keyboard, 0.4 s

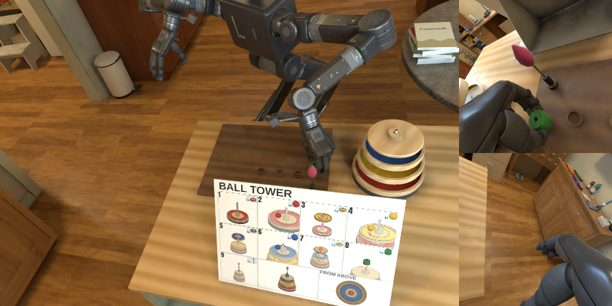R -326 624 1019, 0 100 0, -75 0 -66, 96, tips 15 -12 123, 21 106 124, 4 106 125, -13 107 122, -28 104 102. L 118 844 679, 0 100 0, -37 0 93, 27, tips 15 -25 124, 24 -67 126, 7 -67 125, -10 -40 61, -21 -40 55. Base. Camera 885, -14 73 67, 98 19 0

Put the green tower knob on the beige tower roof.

L> d22 r58 s3 q13 x14 ring 0 -1 -3 little -1 -1 -2
